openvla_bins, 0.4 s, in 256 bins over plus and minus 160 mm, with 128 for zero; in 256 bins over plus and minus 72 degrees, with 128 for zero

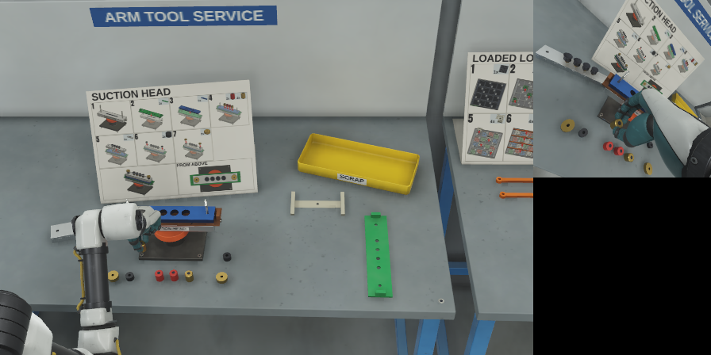R -294 151 1678, 5 70 72, 5 -72 69, 12, tips 15 32 124, 23 59 125, 6 58 125, -10 41 58, -22 40 53. Base. Camera 1379, -5 -71 -70

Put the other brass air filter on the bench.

127 175 149 128 128 128 0 128 126 129 129 128 128 128 128 128 128 129 127 128 129 127 128 128 128
